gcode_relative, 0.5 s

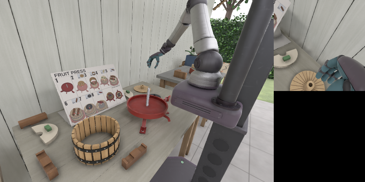R 520 -243 994, -8 22 -97, 95 32 -1, 38, tips 15 23 124, 21 75 125, 4 78 125, -12 79 122, -28 81 109. Base. Camera -70 662 1233, 58 -70 -41, -75 -66 6

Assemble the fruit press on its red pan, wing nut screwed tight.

G91 G1 X55.7 Y10.1 Z-101.3 A6.8 B2.3 C9.8 S48.4
M100 (thumb) -1.0 -21.4 3.9
M100 (index) 0.0 10.7 1.7
M100 (middle) 0.0 4.3 1.0
